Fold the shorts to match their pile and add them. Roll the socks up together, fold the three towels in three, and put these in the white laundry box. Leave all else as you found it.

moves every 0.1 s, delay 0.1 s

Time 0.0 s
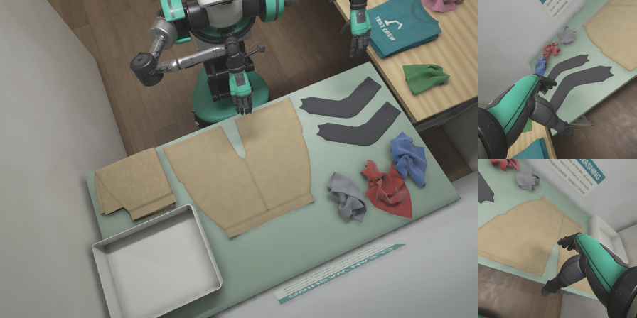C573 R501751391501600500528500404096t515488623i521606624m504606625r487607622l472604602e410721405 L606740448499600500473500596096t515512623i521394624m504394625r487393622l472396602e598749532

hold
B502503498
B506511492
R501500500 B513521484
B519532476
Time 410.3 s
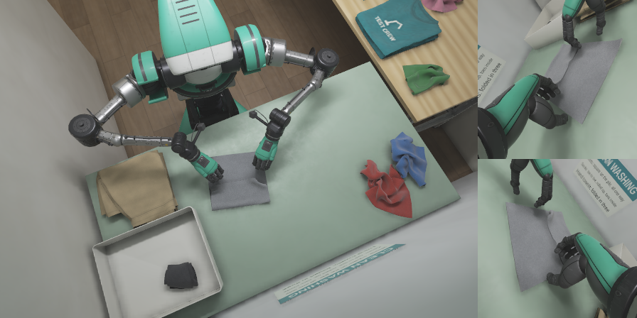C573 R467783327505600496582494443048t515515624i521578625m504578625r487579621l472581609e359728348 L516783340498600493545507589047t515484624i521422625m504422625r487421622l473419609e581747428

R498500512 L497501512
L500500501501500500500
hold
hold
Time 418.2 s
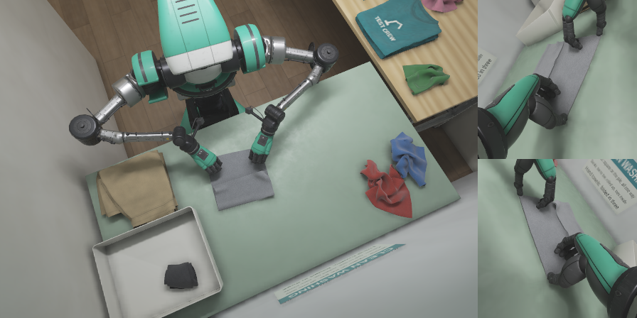C573 R465792335505600497583494444045t514517624i521577625m504577625r487575622l472577609e357732349 L513792347497600495544506589045t514483624i521424625m504423625r487423622l472421610e582748434

Rt504533491i499483497m500490498r500496500 L500505498t504467491i500516497m500508498l500505500
Rt504533489i499483496m500489497r500496500l500496500 L500505498499500501500t504467489i499517496m500510498r500504500l500504500
Rt502517494m500490498r500494500l500493500 Lt502481493i499513496m500510498r500506500l500506500
Rt500500502i500493499m500494500r500493500l500492500 Lt500499501i499508499m500507500r500507500l500507500
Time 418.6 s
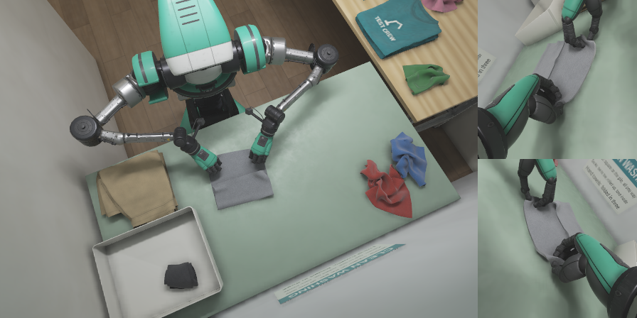C573 R466793334505600497583494445006t517545617i521564623m504569623r487571621l472573609e358732348 L513793346497600495545506589006t517454617i521435623m504431623r487429622l472427610e582748434

R499501499500500500500t499495503i500495500r500494500l500494500 Lt497526509i501491503m500497502r500499500l501499500
R499502499500500500500t499493504i500496500r500496500l500496500 Lt498524509i501490504m500497503r500499500l501499500
Rt499492503i500498500m500498500r500499500l500499500 L501502499500500500500i501490503m500497503r500498499
Rt499490503i500501501m500500501r500502500l500502500 Li500496501m499500501r500502500l500502500
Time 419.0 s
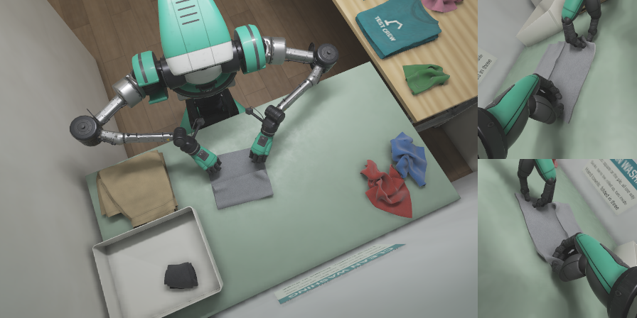C573 R466793334506600496583493445007t516542620i521563624m504565624r487563622l472565609e357732348 L513793346496600494545507589014t516463621i521436624m505433624r487432622l473430610e582748434

R499502499500500500500t499488503i500502501m500501501r500503500l500504500 Lt500503502i500501500r500506500l500506500
Rt499492503i500501501m500499501r500501500l500502500 Lt500498500i500504499m500501499r500507500
Rt500498501m499500500r500496500l500496500 L502503500500500500500t501491498i500507498m500502499
R500503499500501500500t500506499i500496499m500498499 Lt502484494i500511497m500505498l500502500
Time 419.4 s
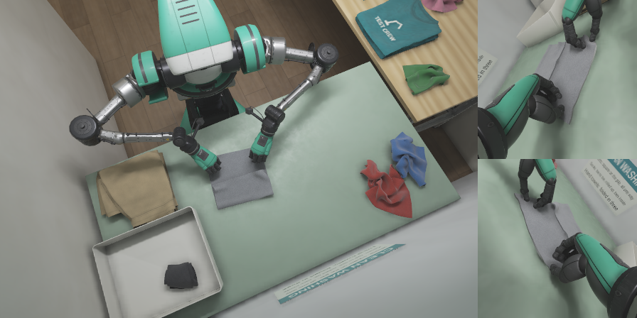C573 R466792334506600496583492445015t516535622i521564625m504566625r487565622l472567609e357732349 L513793346496600493545508589015t516465623i521435625m504434625r487436622l473434610e582748434

Rt502516495i500490497m500495498r500496500 L501503499t503477489i499515495m500508497
Rt503524490i499486495m500492498 L501502499500499500500t502481491i499512496m500508498r500501500l500502500
R499503500500500499500t503523489i499485494m500492497l500499500 L501502500499499501500i499511496m500506499r500501500
Ri499485495m500492498r500499500l500498500 L501501500t502487494i500512496m500504500r500502500l500502500
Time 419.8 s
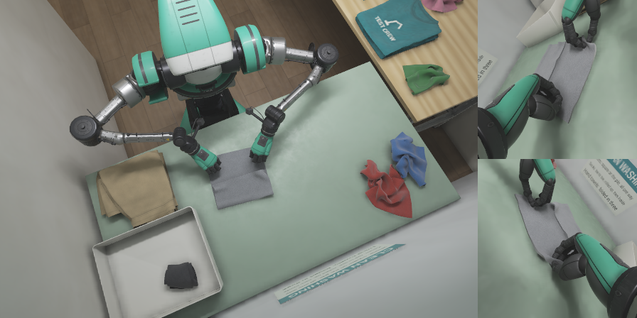C573 R466793334507600495583492445004t516543621i521561624m504563624r487560622l472563609e357732349 L513793346496600493545508589000t516450617i521442623m504440622r487439621l473437610e582748435

Ri500486495r500498500 L501501500500500500500t499518507i501498502m500498503r500499500l500499500
R499502499t502518491 Lr500499500
R499502499500500501500t502515493i500487496m500494498r500498500l501498500 Li500497502
Rt502518492i499486496m501493498 Lt500504502i500499501m500500501r500503500l500504500
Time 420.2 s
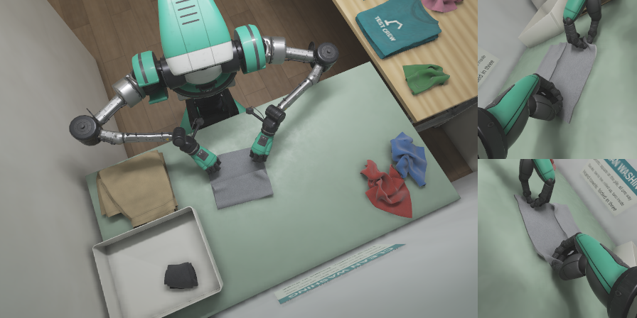C573 R466793334508600495583491445003t516544621i521561624m504562624r487559622l472561609e356733349 L513793346495600492544510589000t515455621i521443624m504441624r487440621l473438610e582748435

Rt502522489i499484494m501492497 L500503500t500502502i500503501m500503501r500505500l500506500
Rt503523488i499483493m500491497r500499500l500499500 L500503499i500504500m500504501l500506500
Rt503524488i499482493m500491497r500498500 Lt500501502i500505500m500504500r500505500l500506499
L501504500t500499501i500506500m500505500r500505500l500506500
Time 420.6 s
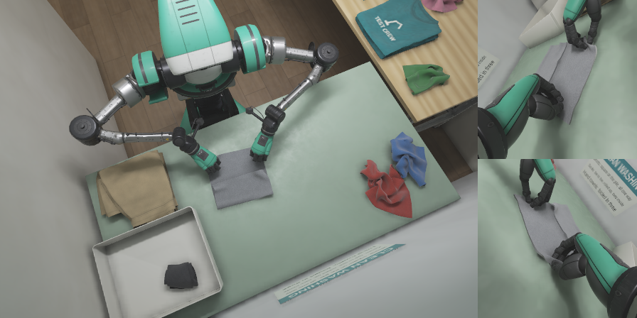C573 R466793334508600495583491445002t517544621i522561625m504561624r487557622l473559609e357733349 L513792345495600491544510589000t515459623i521445626m504443625r487443622l472442610e582748435

Rl500499500 Lt500498501m500505500r500505500l500506500
Rt502524487i498481493m500490496 Lt500496500i500506498m500506499r500505500l500505500
Rl500499500 Lt500495500m500501499r500505500
Rr500499500
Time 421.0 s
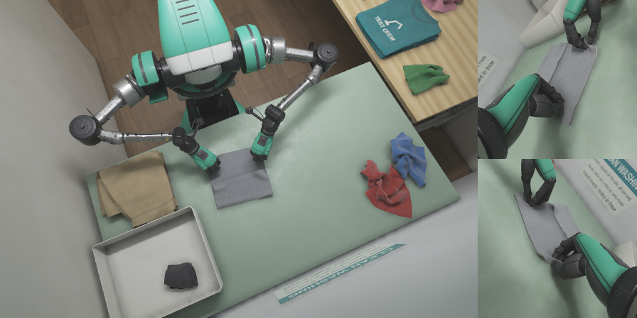C573 R466792334508600495583490445002t517544621i522561625m504561625r487556622l473558609e356733349 L513792345495600491544510589000t515458625i522449626m504446626r487449622l472450610e582748435

Rt503525487l500499500 Lt502488495i498507497m500505497
Rr500499500 Lt504476488i497515494m500510496
Lt506468481i497520491m501512495
R500503499i499480492m501490496r500499500 Lt507470483
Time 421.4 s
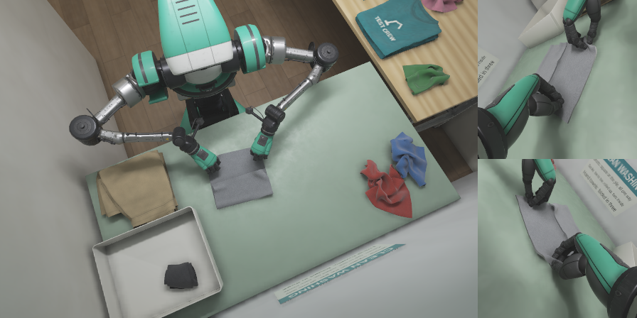C573 R466792334508600495583490445002t516544622i521561625m503561625r487556622l473557609e356733349 L513793346495600491544510589000t512453623i520449626m504448625r487453622l472451609e582748435

hold
Lt507472484
Rt503526486 L500503500
R500502499r500499499
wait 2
R499502499 L501502500
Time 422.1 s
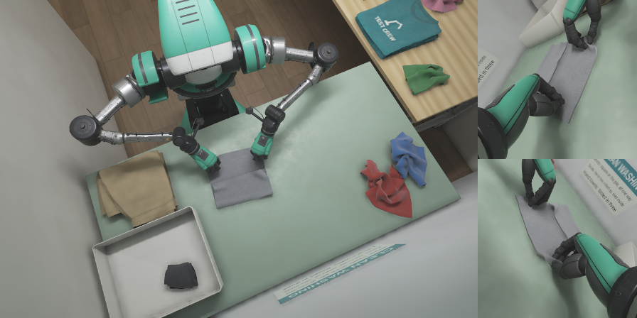C573 R466792334508600495583491445002t516544622i521561625m504560625r487555621l473557609e357733349 L513792345495600491544510589000t513451623i522451625m505448625r487453622l472451609e582748435

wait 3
L500496500t506473484i497518491
L500490500t505480489i498513494m500507496r500499500l500498500
L500491500t503500498i499498499m499499498r500493500l500492500
L500495500t501519502i498486501m499489500r500485500l499484501
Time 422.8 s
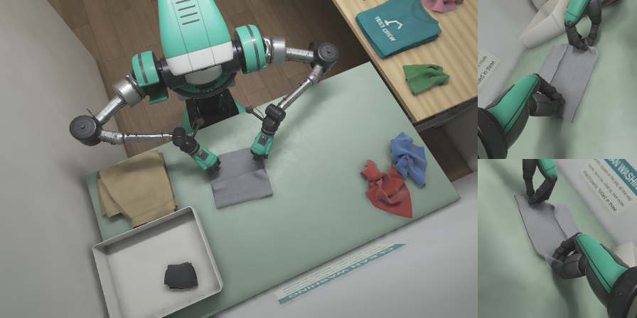C573 R466792334508600495583491445002t516544622i521561625m504560625r487555621l473557609e357733349 L513791346495600492544509589000t514451622i523451625m505447626r487453622l472451609e582747435

Lt501523503i497480501m499486501r500476502l500482500
Lt502527503i500480501m500483501r500479500l499481500
Lt500520501i499482500m500484500r501487499l500486500
Lt500513500r500491499l501489500
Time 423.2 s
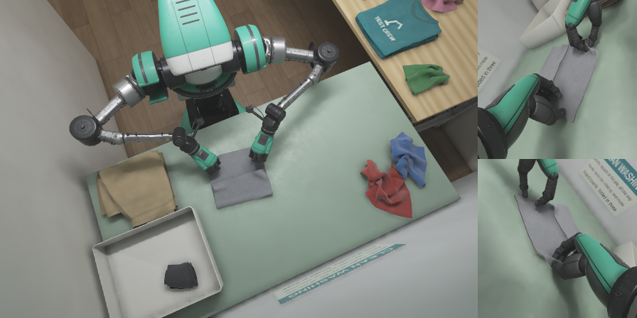C573 R466792334508600495583491445002t516544622i521561625m504560625r487555621l473557609e357733349 L513789346495600492544509589023t515472624i522434626m504433626r487430623l472431610e582747435

Lr500495500
Lm500498500l501497499
hold
hold
hold
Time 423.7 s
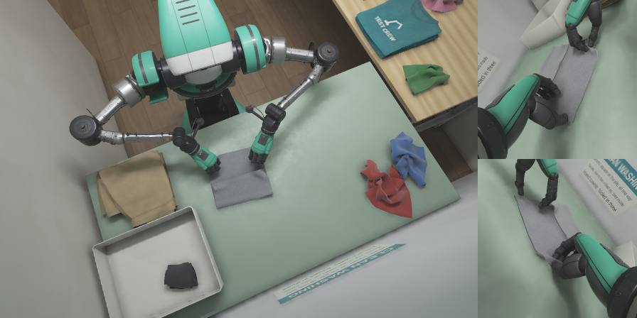C573 R466792334508600495583491445002t516544622i521561625m504560625r487555621l473557609e357733349 L513789346495600492544509589048t515485624i521422626m504422626r487421622l472419609e582747435

L500500500
L500500501
L499500502
hold
L499499502
hold
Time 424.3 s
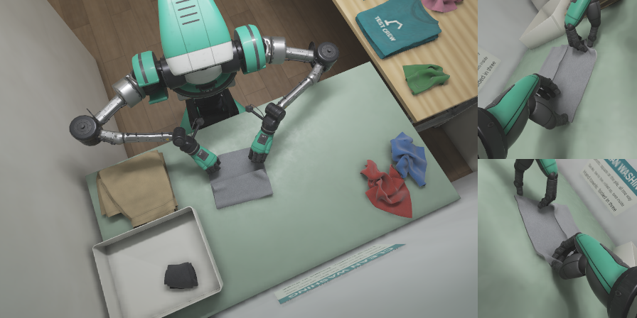C573 R466792334508600495583491445002t516544622i521561625m504560625r487555621l473557609e357733349 L513789346495600492544509589048t515485624i521422626m504422626r487421622l472419609e582747435

L499500501
L499500501
hold
L500500501
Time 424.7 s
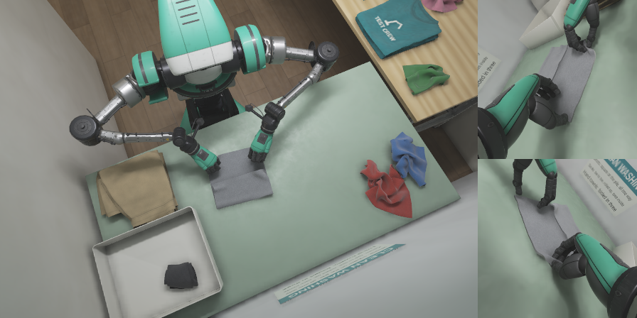C573 R466792334508600495583491445002t516544622i521561625m504560625r487555621l473557609e357733349 L512789347495600492544509589048t515485624i521422626m504422626r487421622l472419609e582747436

hold
L500503500
L500506500
L500510500
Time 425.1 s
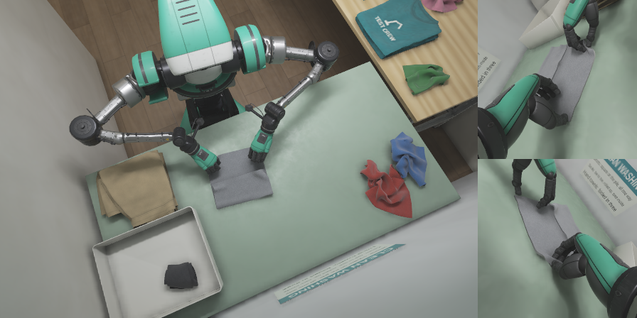C573 R466792334508600495583491445002t516544622i521561625m504560625r487555621l473557609e357733349 L512790347495600492544509589048t515485624i521422626m504422626r487421622l472419609e582747436

L500512500
L499509500
hold
R500502499
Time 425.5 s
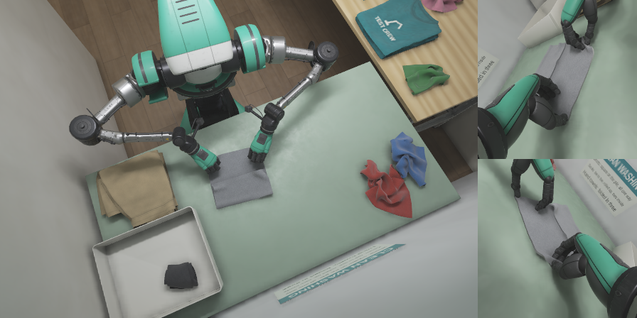C573 R466792334508600495583491445002t516544622i521561625m504560625r487555621l473557609e357733349 L512792347496600492544509589047t514485624i521422626m504422626r487421622l472419609e582747436

L501507499t501500501
Li500501500m500501500r500502500l500502500
Lt501495500i500503499m500502499r500506500l500506500
L501506499t501498501i500503500m500503500r500502500l500503500
Lt501495500i500503500m500502500r500504500l500504500
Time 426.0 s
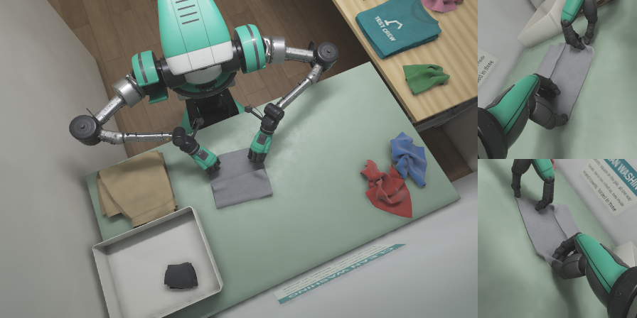C573 R466792334508600495583491445002t516544622i521561625m504560625r487555621l473557609e357733349 L512792347496600493544508589046t514484624i521423625m504423625r487424622l472422609e582748435

Lt501485498i500507499m500504499r500503500l500503500
Lt500495500i500502500m500502500r500501500l500501500
L500506499t501495500i500503500m500502500r500504500l500504500
Lt501488498i500508499m500505500r500505500l500505500
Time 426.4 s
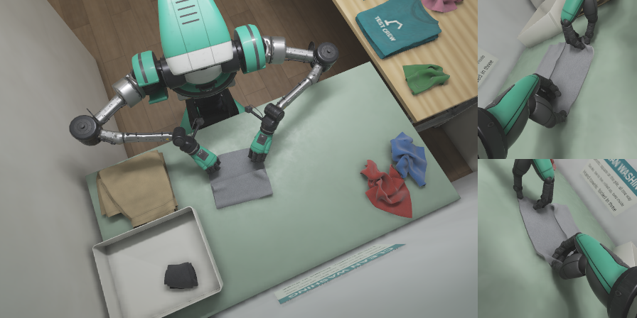C573 R466792334508600495583491445002t516544622i521561625m504560625r487555621l473557609e357733349 L512792347496600493544508589033t515476623i521429625m504427625r487428622l472426609e582748436

Lt500499501i500502500m500504500r500502500l500502500
L500505499499500501500t501493499i500504499r500504500l500503500
Lt502484496i500509498m500506499r500504500l500504500
Lt503475491i500515496m500508497
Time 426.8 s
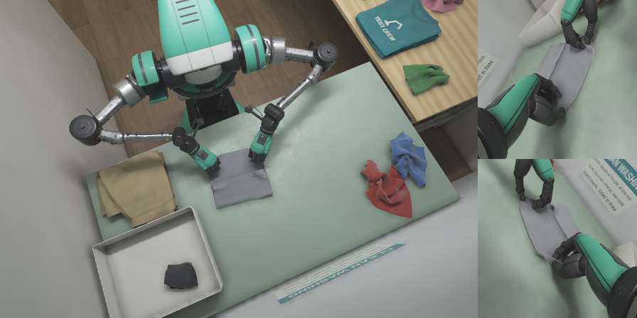C573 R466792334508600495583491445002t516544622i521561625m504560625r487555621l473557609e357733349 L512792347496600492544509589024t515471623i521433625m504430625r487431622l472429609e582748436

Lt503477491i500514496m500509497r500504500l500504500
L500502500499500500500t501489496i499508498m500507499r500504500l500504500
L500501500t500498500i499505499r500505500l500504500
Lt500501501r500504500l500504500
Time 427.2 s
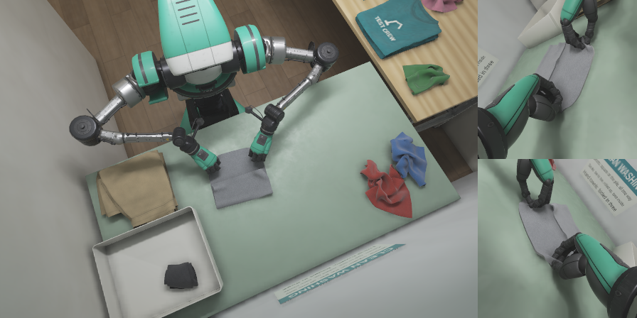C573 R466792334508600495583491445002t516544622i521561625m504560625r487555621l473557609e357733349 L512793347495599491544510589000t517450617i521443623m504438623r487437622l472435609e582748436

L500501499500500501500t500502502i500505499m500502500r500504500l500504500
Lt500503502i500504499
L501502500t501500501i500504499m500502500r500503500l500502500
L501502500500500500500t501498500i500506499m500503500l500502500
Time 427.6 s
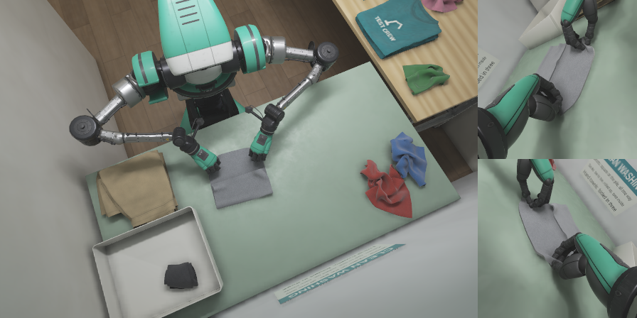C573 R466792334508600495583491445002t516544622i521561625m504560625r487555621l473557609e357733349 L512793346494599490545511589000t516453619i521444623m504440623r487442622l472440609e582748436

L500502500499500500500i500505499
Lt500500501r500502499l501502500
Lt500502501i500503499r500502499
Lt500505503i500502500m500501501r500502500
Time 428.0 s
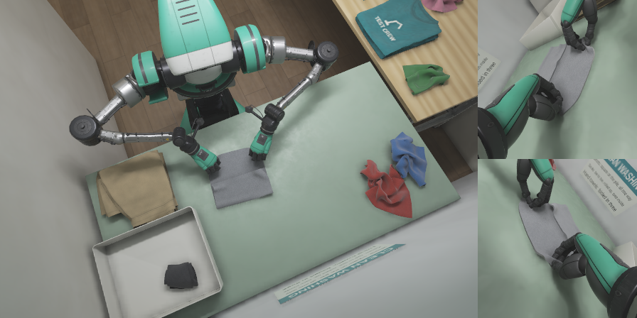C573 R466792334508600495583491445002t516544622i521561625m504560625r487555621l473557609e357733349 L512793346494599489545513589000t516453619i521444624m504441624r487443622l472442609e582748437

Lt501497499i500506498m500503499l500501500
Lt502485493i499512495m500506498r500501500
Lt503479489i499515493m500508497r500502500l500502500
L500502499
Li499516493m501506498
Lt504483491i498517493r500502500l500501500
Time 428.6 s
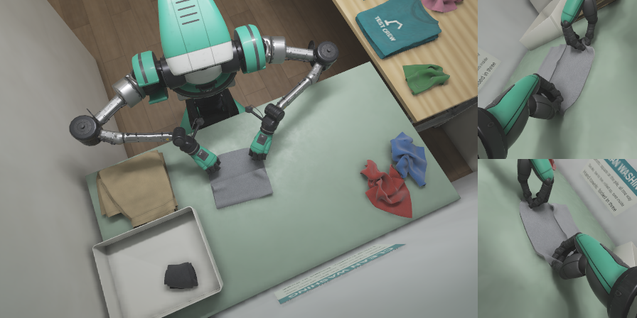C573 R466792334508600495583491445002t516544622i521561625m504560625r487555621l473557609e357733349 L512793346494599489545513589000t515449618i522445624m504446623r487446622l473445609e582748437

L500501500m500505498l500502500
Lm500505498
Lt505483490i500518492r500501500
L501501500t505482490i501519492
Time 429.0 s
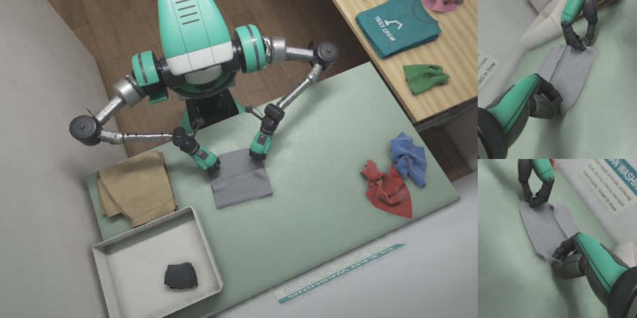C573 R466792334508600495583491445002t516544622i521561625m504560625r487555621l473557609e357733349 L512793346494599489545513589000t514449619i519444625m504448623r487448622l473447609e582748437

hold
Lm500505498r500501500
Lr500502500l500501500
Li495511495m501506498
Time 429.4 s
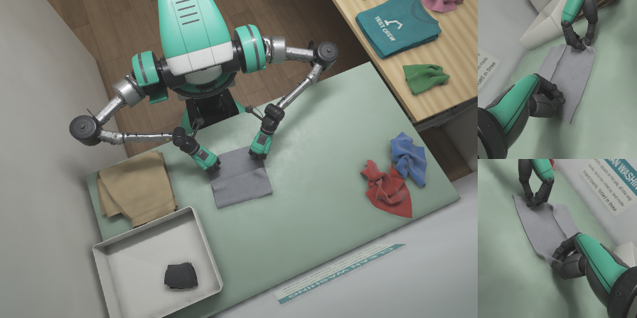C573 R466792334508600495583491445002t516544622i521561625m504560625r487555621l473557609e357733349 L512793346494599489545512589000t516443617i524452622m504448623r487449622l473447609e582748437

Lt503488493l500501500
L500497500t503491495i496508496m501504498r500500499
L500491500t502503502i498502499m500499500r500496500l500496500
L500489500t501519507i499493502m500493502r500490500l500493500
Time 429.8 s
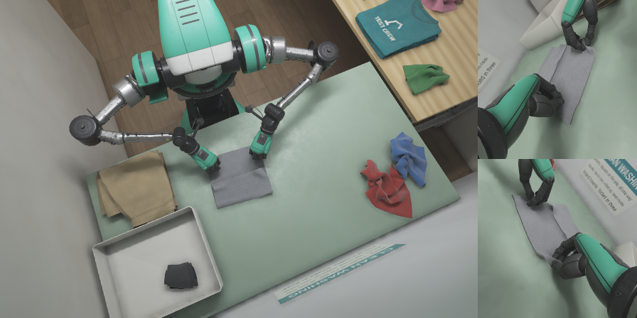C573 R466792334508600495583491445002t516544622i521561625m504560625r487555621l473557609e357733349 L512792346494599489545512589000t514443616i522451623m504448623r487450622l473448609e582748437

L500492499501500500500t500529507i501487502m500488501r500484501l500485500
Lt500533507i501480503m500484502r500482500l500483500
L500499500t499540507i501475504m499479503r500483500l500485501
L500499501501500499500i502475505m499475503r501489500l500484500
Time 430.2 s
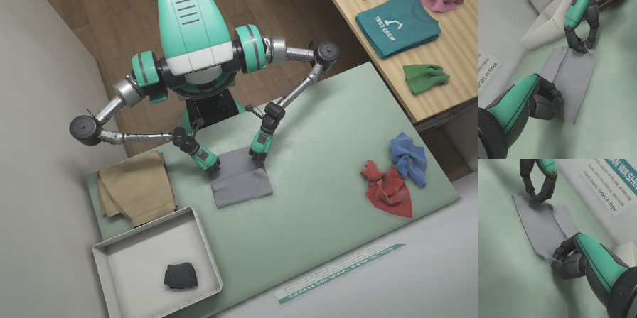C573 R466792334508600495583491445002t516544622i521561625m504560625r487555621l473557609e357733349 L512789346494599490544511589000t514446615i522448622m504444622r487434622l472434609e582747436

L499499501t500521501i500484501m500485501r500489499l500488500
L499500501i499491500m501493500
L499500501501500500500t501505501i498495499
L499500502i499499499r500499500
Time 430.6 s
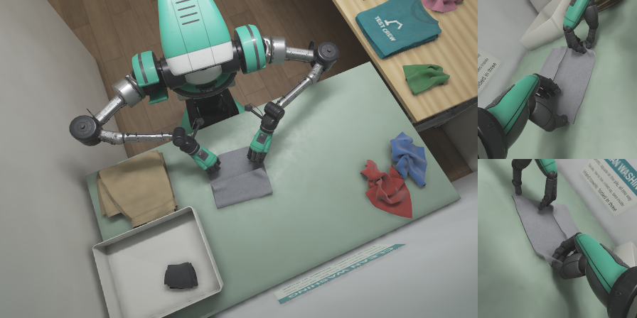C573 R466792334508600495583491445002t516544622i521561625m504560625r487555621l473557609e357733349 L512789347495599491545510589054t514488623i522418627m504419626r487419621l472417610e582747436

L499499501501500499500
L500500501t501499501i499501499
L499500501501500500500
L499500501501500500500
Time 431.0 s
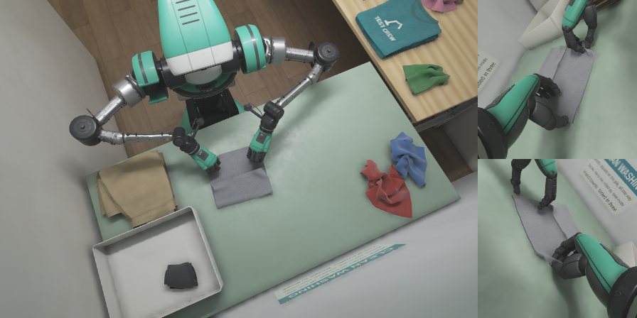C573 R466792334508600495583491445002t516544622i521561625m504560625r487555621l473557609e357733349 L511789347496600492545509589054t514488624i521419626m504419626r487418621l472417609e582747435

L499500501501500500500
L500500501501500499500
hold
L500501500501500500500
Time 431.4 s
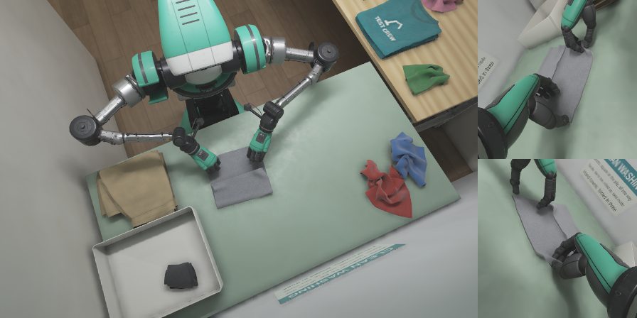C573 R466792334508600495583491445002t516544622i521561625m504560625r487555621l473557609e357733349 L511789348496600493545507589053t515488625i521419625m504419626r487418621l472417609e582747435

L500504500
L500508500
L500511499
L500511499t500498500i500501500m500501500r500502500l500501500
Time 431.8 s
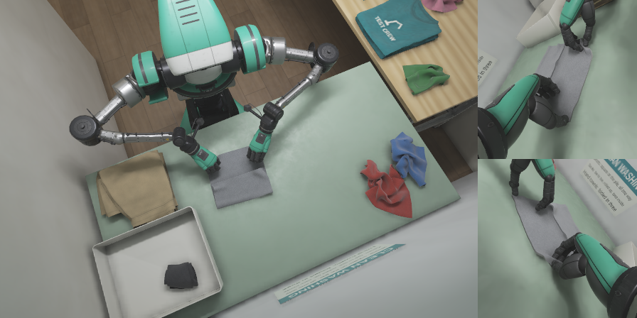C573 R466792334508600495583491445002t516544622i521561625m504560625r487555621l473557609e357733349 L511791348496600494545507589053t515488625i521419625m504419626r487418621l472417609e582748435

Lt501493499i500504500m500503499r500507500l500506500
Lt500496500i500503500r500503500l500503500
Lt501487499i500506499m500504499r500505500l500505500
Lt502474495i500513498m500507499r500504500l500504500
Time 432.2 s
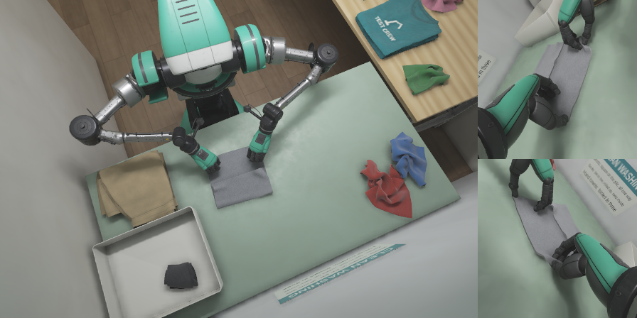C573 R466792334508600495583491445002t516544622i521561625m504560625r487555621l473557609e357733349 L511792348497600495545506589049t515487624i521422625m504422625r487423621l472421610e582748434

L500505499t503464490i500517496m500510498
Lt503471491i500515497m500511498r500506500l500506500
Lt501491498i500509499m500508499r500508500l500508500
L501501501499500500500t500502502i500504500r500506500l500506500
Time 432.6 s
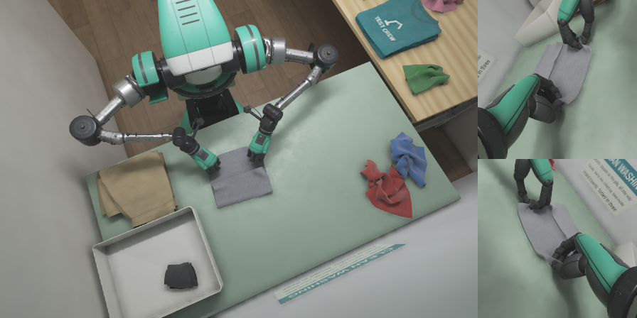C573 R466792334508600495583491445002t516544622i521561625m504560625r487555621l473557609e357733349 L511793348496600494545507589004t517453617i521437623m504432623r487429621l472427610e582749434

Lt499511505i500498501m500500501r500501500l500500499
L501502500t498519506i500493502m500497502r500497500l500496500
Lt498520505i500492502m500496502r500496500
Lt499515504m500498502r500499500l500499500
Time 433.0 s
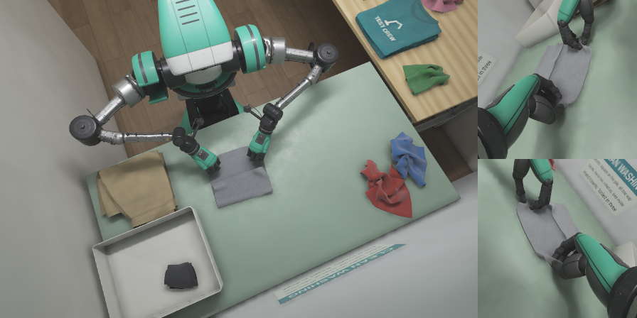C573 R466792334508600495583491445002t516544622i521561625m504560625r487555621l473557609e357733349 L511793348496600493545508589017t516465622i521434625m504432624r487431621l472428609e582748435

L501503500t499513503m500499501
L501504500500499500500t500504502i500501500r500505500l500505500
Lt500497500i500504499m500502499r500506500l500506500
L501504501500500501500t501488497i500508498m500504498
